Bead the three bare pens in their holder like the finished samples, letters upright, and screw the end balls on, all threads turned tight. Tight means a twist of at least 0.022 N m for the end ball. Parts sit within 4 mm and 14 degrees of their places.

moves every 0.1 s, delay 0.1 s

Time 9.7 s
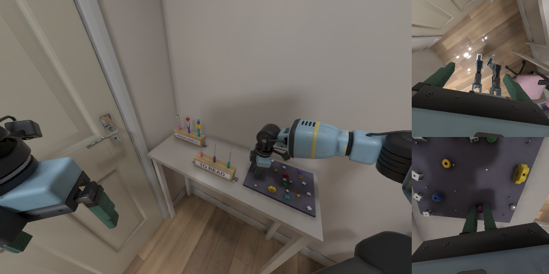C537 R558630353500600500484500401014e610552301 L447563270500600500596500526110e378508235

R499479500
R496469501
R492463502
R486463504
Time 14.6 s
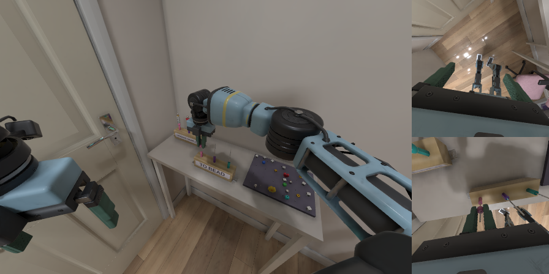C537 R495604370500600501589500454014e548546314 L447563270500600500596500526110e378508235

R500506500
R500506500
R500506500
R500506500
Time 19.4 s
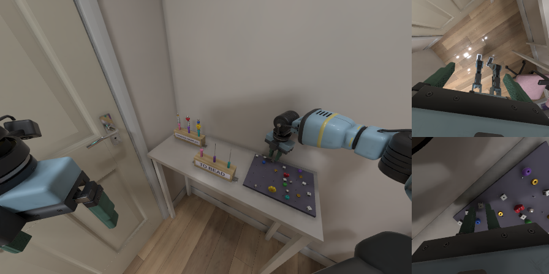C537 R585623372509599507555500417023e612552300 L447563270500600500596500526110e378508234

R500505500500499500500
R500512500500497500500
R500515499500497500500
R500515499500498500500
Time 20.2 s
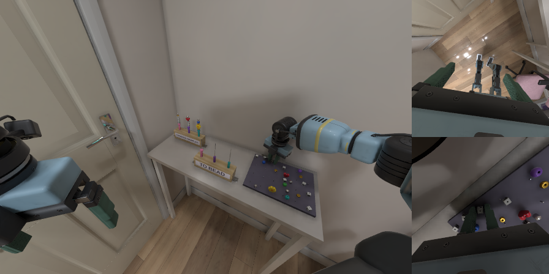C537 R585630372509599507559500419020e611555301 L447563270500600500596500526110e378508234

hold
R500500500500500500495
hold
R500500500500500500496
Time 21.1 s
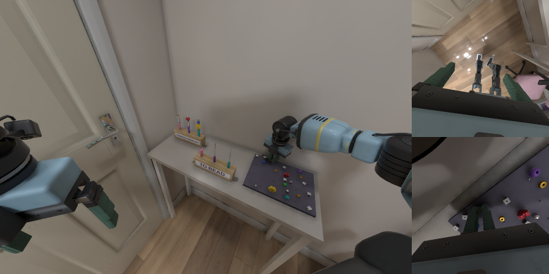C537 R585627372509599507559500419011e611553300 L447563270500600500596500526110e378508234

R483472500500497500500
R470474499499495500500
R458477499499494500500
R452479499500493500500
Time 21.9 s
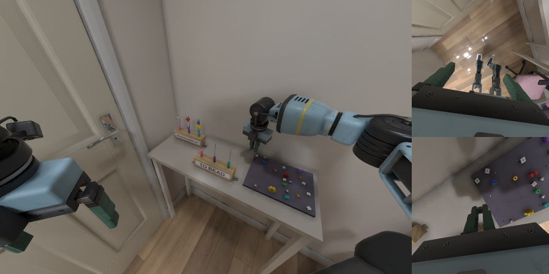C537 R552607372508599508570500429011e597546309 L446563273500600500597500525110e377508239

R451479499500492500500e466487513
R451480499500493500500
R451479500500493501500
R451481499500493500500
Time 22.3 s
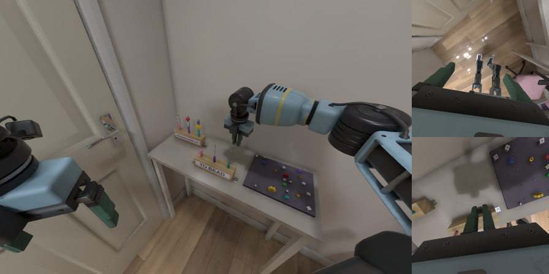C537 R530598372507599509578500437011e582541314 L446563273500600500597500525110e377508239

R451479499500493500500
R451479499500492500500
R451480499501492500500
R452483499501493500500
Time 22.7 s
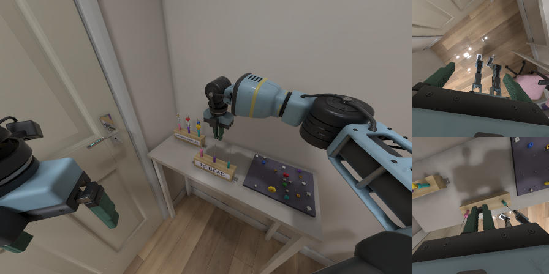C537 R509589372506599510584500446011e563538316 L446563273500600500597500525110e377508239

R455486500500493500500
R469497500500495500500
R485509500
R497511500
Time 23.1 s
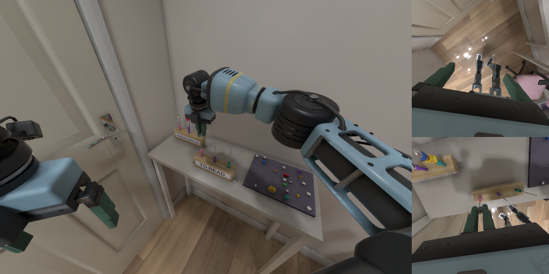C537 R496587372506599510588500453011e549537315 L446563273500600500597500525110e377508239

R501505500
R501501500
hold
hold
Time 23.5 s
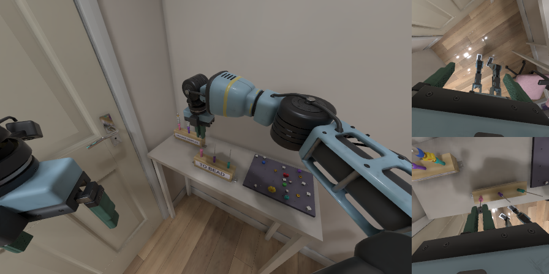C537 R495588372506599510588500452011e549538315 L446563272500600500597500525110e377508238

R500502500
R500504501
R500506501
R500506500
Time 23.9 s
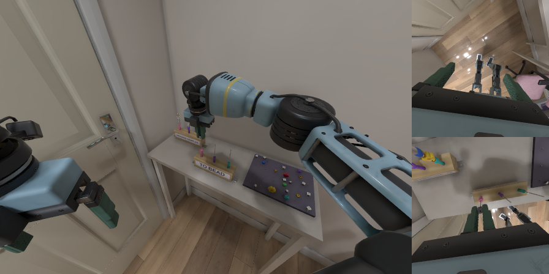C537 R495590372506599510588500452011e549539315 L446563273500600500597500525110e377508239

R500506500
R500505500
R500506500
R500506500
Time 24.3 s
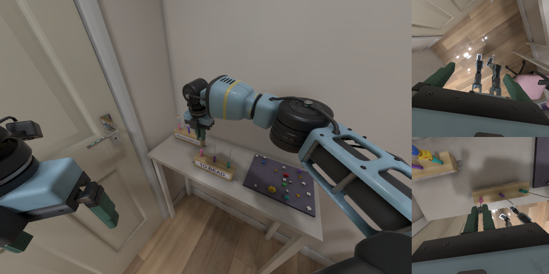C537 R495593372506599510588500452011e549540315 L446563273500600500597500525110e377508239

R500506500
R500506500
R500506500
R500506500
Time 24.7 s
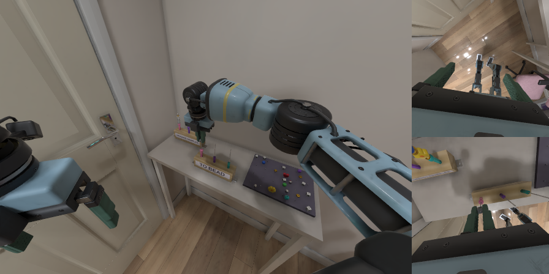C537 R496595372506599510588500452011e550541315 L446563273500600500597500525110e377508239

R500506500
R500506500
R500505500
R500505500
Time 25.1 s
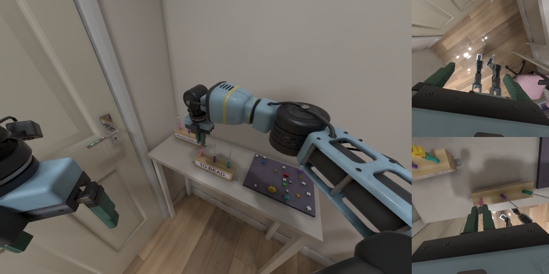C537 R496598372506599510588500452011e550543315 L446563273500600500597500525110e377508239

R500506500
R500506500
R500506500
R500506500
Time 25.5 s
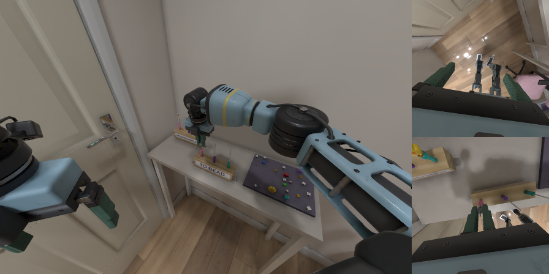C537 R496600372506599510588500452011e550544315 L446563273500600500597500525110e377508239

R500506500
R500506500
R500506500
R500506500
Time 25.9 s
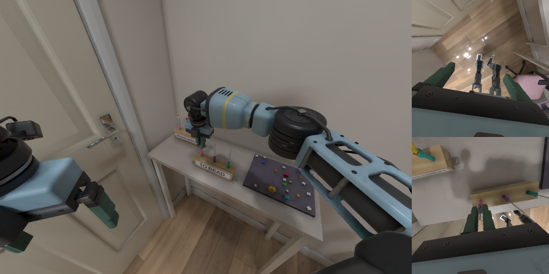C537 R496603372506599510588500452011e550545315 L446563273500600500597500525110e377508239

R500506500
R500506500
R500505500
R500505500
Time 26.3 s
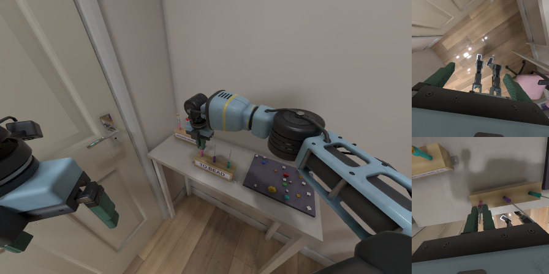C537 R496605372506599510588500452011e550547315 L446563273500600500597500525110e377508239

R500504500
hold
R500500500
hold
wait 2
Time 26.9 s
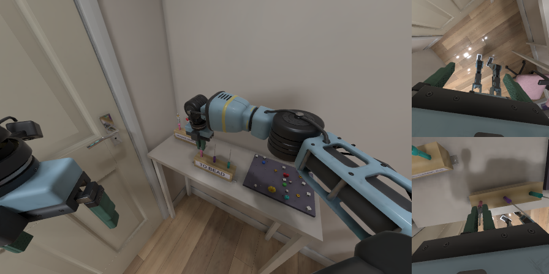C537 R496606372506599510588500453011e550547315 L446563273500600500597500525110e377508239

hold
hold
R500500500500500500510
R500500500500500500509
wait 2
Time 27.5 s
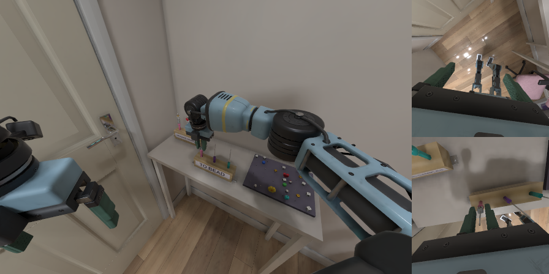C537 R496606372506599510588500453020e550547315 L446563273500600500597500525110e377508239

R500496500
R500486500
R500475500
R500467500
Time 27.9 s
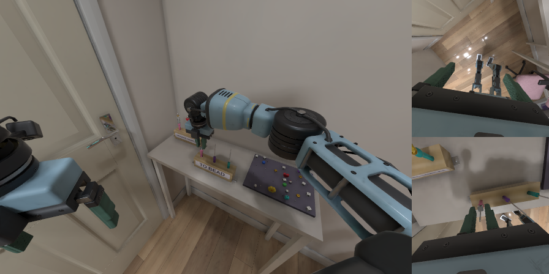C537 R496600372506599510588500452020e550544315 L446563273500600500597500525110e377508238

R503463500
R508464501
R519478503499499500500
R533500505498498501500
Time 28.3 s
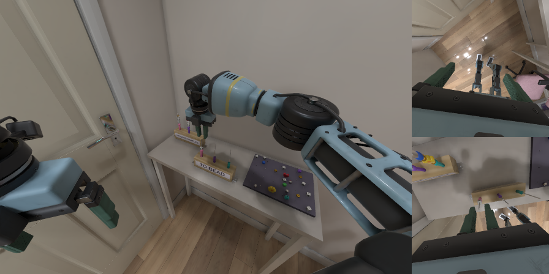C537 R499586373505599510588500453020e553537315 L446563273500600500597500525110e377508239

R545517507498497501500
R549523508498497501500
R549524507498498501500
R548524507498498501500
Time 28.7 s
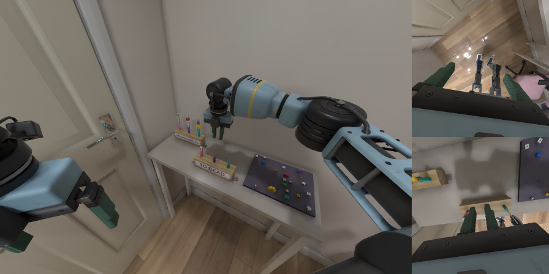C537 R519595375503600507590500456020e571542316 L446563272500600500597500525110e377508238

R548524507498497501500
R548524507498497501500
R548525507498498500500
R548524507498498500500
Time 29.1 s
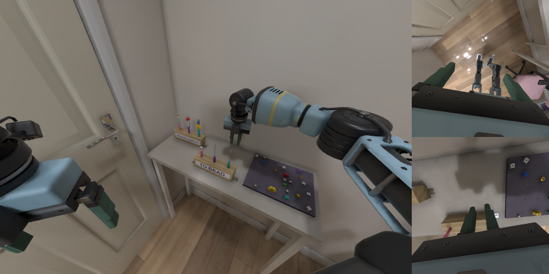C537 R540606378502600504592500460020e584547314 L446563273500600500597500525110e377508238

R548524507498498501500
R548524507498498501500
R544522507499498501500
R536519505499498500500
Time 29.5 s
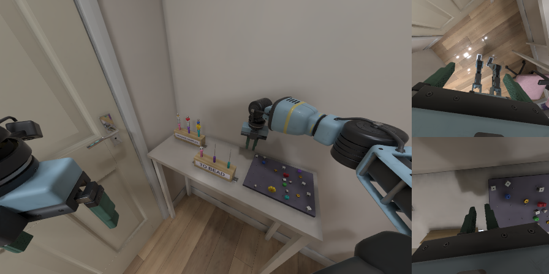C537 R561616381501600502593500463020e593552311 L446563273500600500597500525110e377508239

R526517504499498500500
R514517502
R506514501
hold
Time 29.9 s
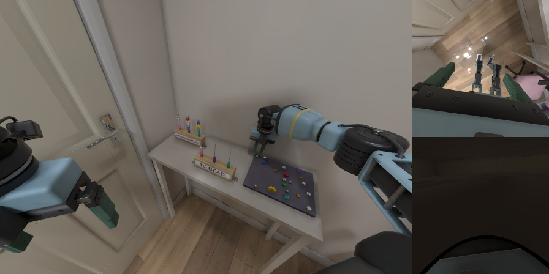C537 R568623382501600500594500465020e594556310 L446563273500600500597500525110e377508239

hold
hold
hold
R500507500
R500514501
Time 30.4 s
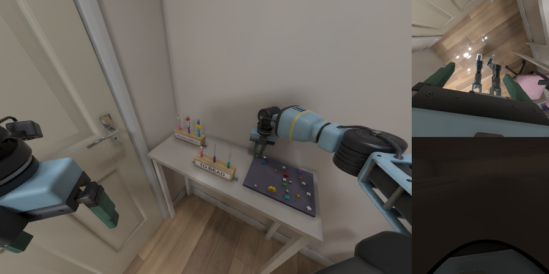C537 R568623382501600501594500465020e593556310 L446563273500600500597500525110e377508239

R500517500
R500514500
R500508500
hold
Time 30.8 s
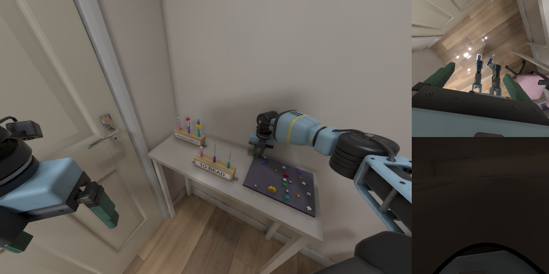C537 R569630382501600500594499465020e592559310 L446563273500600500597500525110e377508238

hold
R500500500500500500494
hold
R500500500500500500494
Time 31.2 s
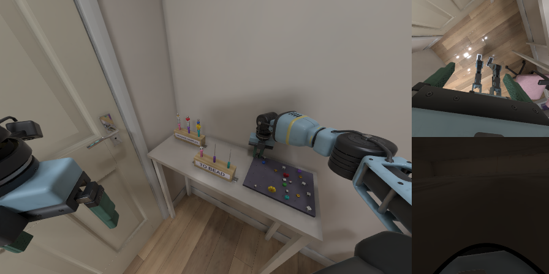C537 R569630382501600501594499465014e592559310 L446563273500600500597500525110e377508239

R500500500500500500495
R500500500500500500496
hold
R500498500500500500496
R500491500
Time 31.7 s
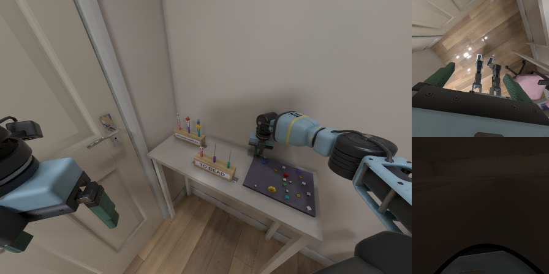C537 R569630382501600501594499465011e592559310 L446563273500600500597500525110e377508239

R498482500
R491475499500501500500e502484501
R482471497
R470472495500502500500
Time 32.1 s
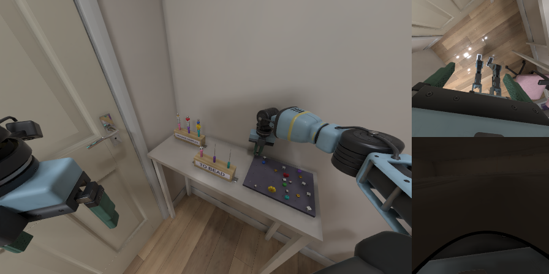C537 R566621382501600501593500464011e593553311 L446563272500600500597500525110e377508238

R460475494
R455477493500502500500
R454477493499502500500
R453476493499503500500
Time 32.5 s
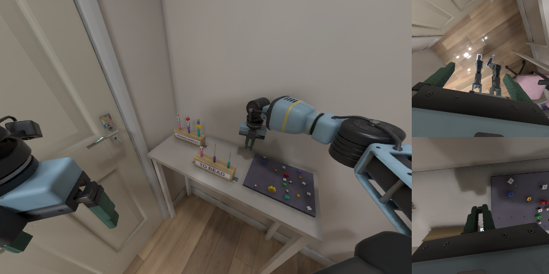C537 R548611378501600501593500463011e586549312 L447563270500600500596500526110e378508235

R454476493500503500500
R454477493500502500500
R455478493500502500500
R455478494500502500500
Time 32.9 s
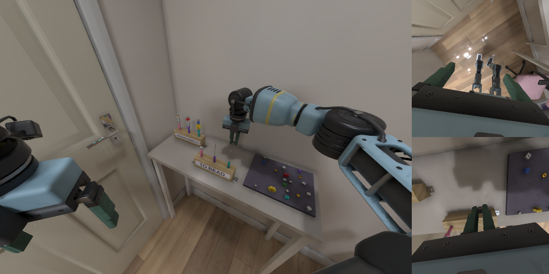C537 R528601375501600501591499459011e574545315 L447563270500600500596500526110e378508235

R455477494500502500500
R454477493500502501500
R454477493501502501500
R457481494501503500500
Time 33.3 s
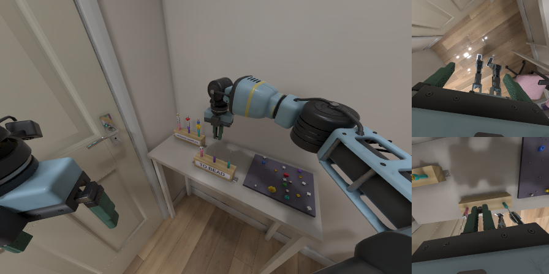C537 R508591372500600501590500456011e558540315 L447563270500600500596500526110e378508235

R462487494
R476499496500501500500
R491510499
R500510501
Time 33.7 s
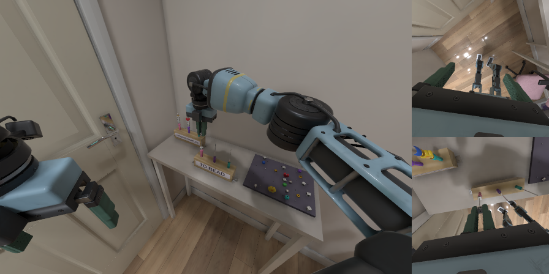C537 R495587372501600501588500453011e547539314 L446563272500600500597500525110e377508238

hold
R500500500
hold
hold
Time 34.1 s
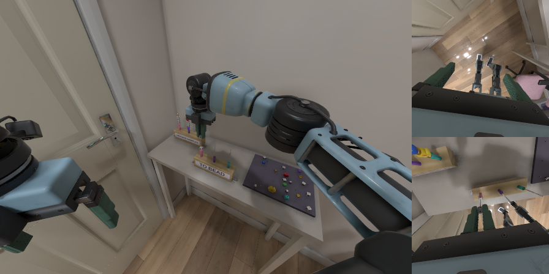C537 R495589370500600501589500454011e547540313 L447563270500600500596500526110e378508235

R500503500
R500505500
R500506500
R500505500
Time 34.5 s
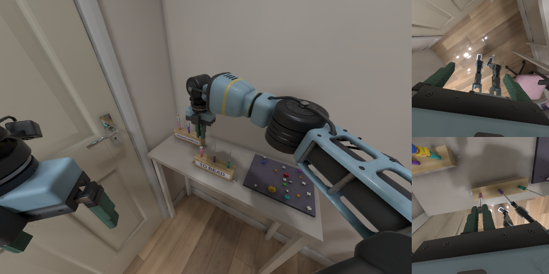C537 R495590370500600501589500454011e547541313 L447563270500600500596500526110e378508235

R500506500
R500506500
R500506500
R500505500
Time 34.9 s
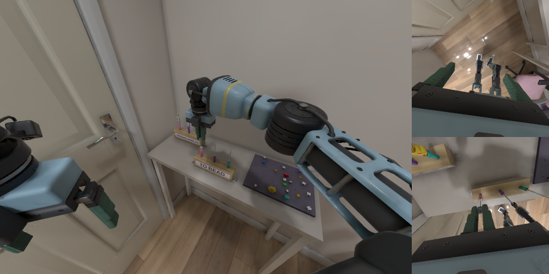C537 R495593370500600501589500454011e547542313 L447563270500600500596500526110e378508235

R500505500
R500506500
R500506500
R500506500
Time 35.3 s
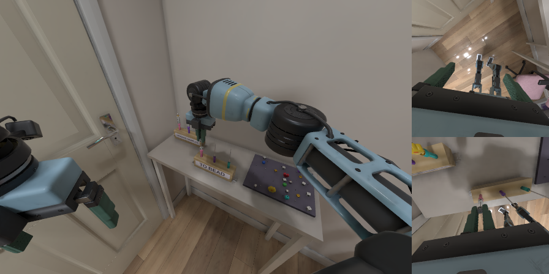C537 R495595370500600501589500454011e547543314 L447563270500600500596500526110e378508235

R500506500
R500506500
R500505500
R500505500
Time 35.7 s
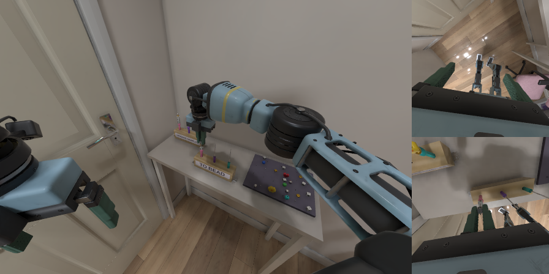C537 R495598370500600501589500454011e548545314 L447563270500600500596500526110e378508235

R500506500
R500506500
R500505500
R500505500
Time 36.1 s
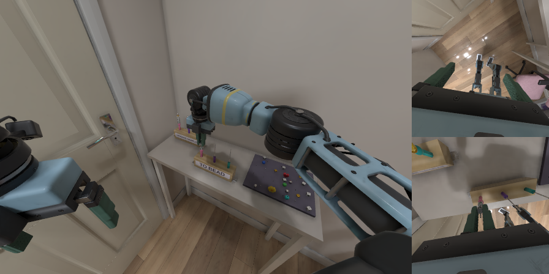C537 R495600370500600501589500454011e548546314 L447563270500600500596500526110e378508235

R500506500
R500506500
R500506500
R500505500
